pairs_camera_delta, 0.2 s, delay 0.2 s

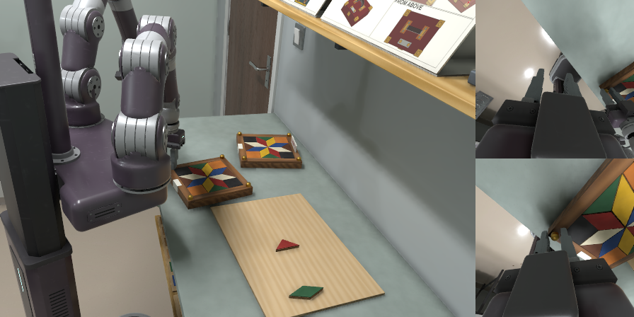R -225 18 1420, -6 88 48, 97 17 -19, 25. L -355 -192 1551, -5 87 48, 82 31 -48, 42. Base. Camera 756, 6 -88 -48

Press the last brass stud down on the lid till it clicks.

R: position x=+0 y=-8 z=-5 rotation rx=+0.1 ry=+0.0 rz=+0.0 grip=+5 | L: position x=+0 y=+0 z=+0 rotation rx=+0.0 ry=+0.0 rz=+0.0 | base forward=+0 left=+0 turn_left=+0.0
